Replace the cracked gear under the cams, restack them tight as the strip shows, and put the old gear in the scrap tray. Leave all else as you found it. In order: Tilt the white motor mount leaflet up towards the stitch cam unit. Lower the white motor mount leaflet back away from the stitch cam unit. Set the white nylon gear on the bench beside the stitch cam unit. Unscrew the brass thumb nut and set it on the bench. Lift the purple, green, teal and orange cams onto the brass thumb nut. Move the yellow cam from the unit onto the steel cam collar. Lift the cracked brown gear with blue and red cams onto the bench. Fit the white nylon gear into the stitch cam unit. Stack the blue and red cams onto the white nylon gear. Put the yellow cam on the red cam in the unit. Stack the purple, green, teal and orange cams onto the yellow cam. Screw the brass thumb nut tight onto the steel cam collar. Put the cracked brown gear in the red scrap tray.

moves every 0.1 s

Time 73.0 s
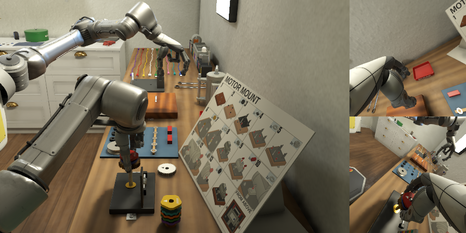C524 R473606429500600503497497600048t513518634i526581635m507583636r489545562e424586341 L501581543502600500402502480063t512489634i526410635m507409635r489457571e409554596

R500466499t500512498
R508472498t500512498r500502499
R518480497t500512498e510484513
R534489494t500512498e512487517
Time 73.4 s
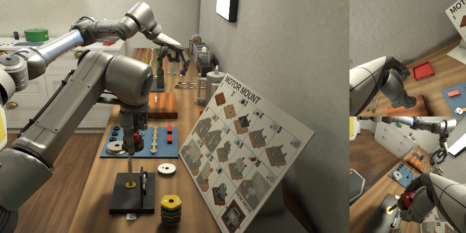C524 R477594429500600503497497600048t513518634i526581635m507583636r489547560e427579344 L501581543503600500402503480063t512489634i526410635m507409635r489457571e409554596

R546497492t500512498
R546508492t500512498
R539519493t500512498
R525532495t500512499
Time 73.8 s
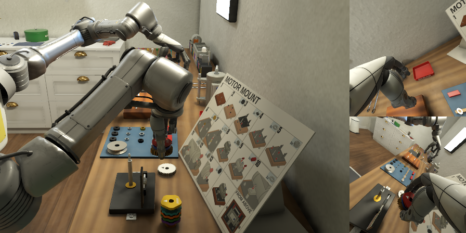C524 R496597426499600503496497600048t513518634i526581635m507583636r489547560e433578353 L501581543502600500402502480063t512489634i526410635m507409635r489457571e409554596

R512543497t500512499
R503548498t500512498
R500548499t500512498
R499542500t500512498e496523499
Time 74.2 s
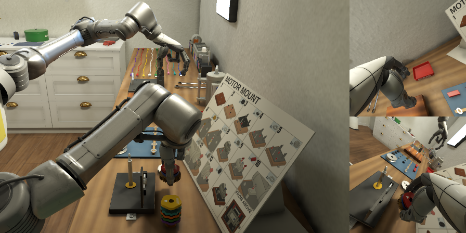C524 R500617425500600503497497600048t513518634i526581635m507583636r489547560e433589354 L501581543502600500402502480063t512489634i526410635m507409635r489457571e409554596

R498533500t500512498e497515499
R498521499t500512498m500493498e498511500
R498512499t500512498
R499505499t500512498
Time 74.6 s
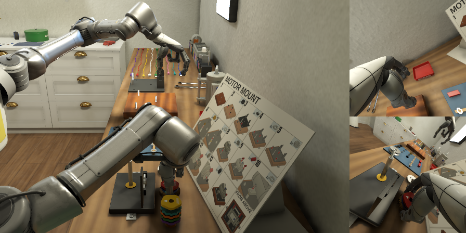C524 R499627425500600503497497600048t513518634i526581635m507583635r489547560e431594353 L501581543502600500402502480063t512489634i526410635m507409635r489457571e409554596

R499501499t500512499
Rt500512499
Rt500512499
Rt500509499i499496500m500495499
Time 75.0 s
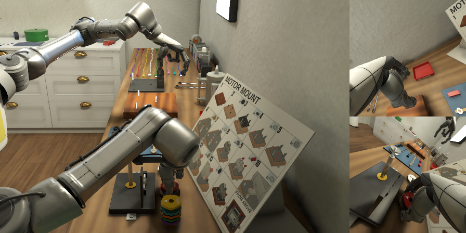C524 R499628425500600503497497600048t513518634i526581635m507583635r489547560e431594353 L501581543502600500402502480063t512489634i526410635m507409635r489457571e409554596

Rt500503500i500499500m500498500
R499498499t500499500i500501500m500501500
hold
Rt500499500i500501500m500501500
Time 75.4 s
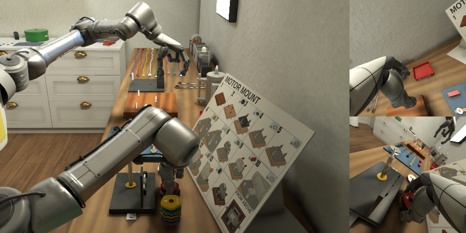C524 R499628425500600503497497600051t513516634i526582635m507584635r489547560e431594353 L501581543502600500402502480063t512489634i526410635m507409635r489457571e409554596

Ri500501500m500501500
Rt500497500i500503500m500503500
Rt499494500i500508500m500506500r500499503
Rt499492500i500511500m500509500r500497507
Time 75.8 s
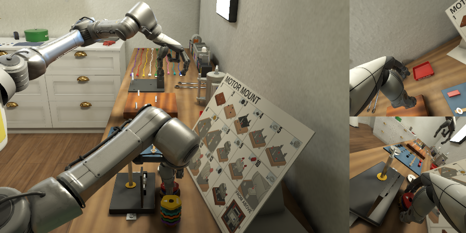C524 R499628425500600503497497600055t513514634i526584635m507586636r489547560e431594353 L501581543502600500402502480063t512489634i526410635m507409635r489457571e409554596

Rt498490500i500512500m500510500r500497507
R499498500t499494500r500498507
R499490500i499504500m500504500
R499481499r500500503
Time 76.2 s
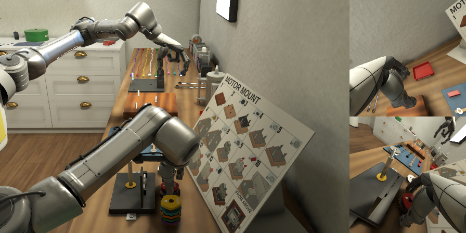C524 R499627426500600503497497600076t511505634i526597636m507597636r489544569e431593353 L501581543502600500402502480063t512489634i526410635m507409635r489457571e409554596

R498470500500501500500
R498465504500502500500r500500501
R497471515500504500500
R496482528500507500500
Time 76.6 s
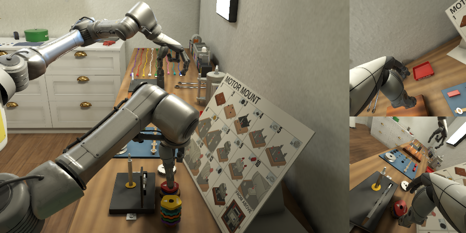C524 R499614428500600502500498600077t511504634i525598636m507597636r489544571e433587355 L501581543502600500402502480063t512489634i526410635m507409635r489457571e409554596

R495492541500511500500
R494498548500514500500
R494505545501512500500e507502517
R495510535501509499500e505505514
